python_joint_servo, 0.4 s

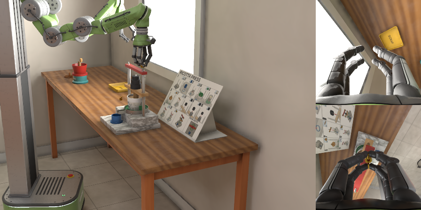R joints 14 38 59 13 124 143 -115, 630 -339 1107, 0 0 -100, -72 -69 0, 0, tips 18 -6 146, 18 7 146, -18 7 146, -18 -7 146. L joints 18 -3 74 64 66 -155 39, 547 351 1131, 32 11 -94, -94 17 -30, 20, tips 18 18 147, 18 -18 146, -18 -18 146, -18 18 147. Torso joints 777. Base. Camera 641 -2425 1540, 3 95 -30, 100 -3 0
right.servo_j([0.252, 0.665, 1.028, 0.236, 2.158, 2.497, -2.002])
right.gripper.move(0.000)
right.move_thumb(0.018, -0.006, 0.146)
right.move_index(0.018, 0.007, 0.146)
right.move_middle(-0.018, 0.007, 0.146)
right.move_ring(-0.018, -0.007, 0.146)
left.servo_j([0.319, -0.047, 1.299, 1.110, 1.152, -2.705, 0.679])
left.gripper.move(0.020)
left.move_thumb(0.018, 0.018, 0.147)
left.move_index(0.018, -0.018, 0.146)
left.move_middle(-0.018, -0.018, 0.146)
left.move_ring(-0.018, 0.018, 0.147)
torso.move(0.777)
base.move(0.000, 0.000, 0.000)

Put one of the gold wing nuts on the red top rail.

right.servo_j([0.259, 0.680, 0.984, 0.254, 2.179, 2.469, -1.988])
right.move_thumb(0.018, 0.014, 0.134)
right.move_index(0.018, -0.022, 0.126)
right.move_middle(-0.018, -0.025, 0.126)
right.move_ring(-0.018, 0.023, 0.127)
left.servo_j([0.319, -0.048, 1.301, 1.109, 1.153, -2.706, 0.680])
left.move_index(0.018, -0.019, 0.146)
left.move_middle(-0.018, -0.018, 0.147)
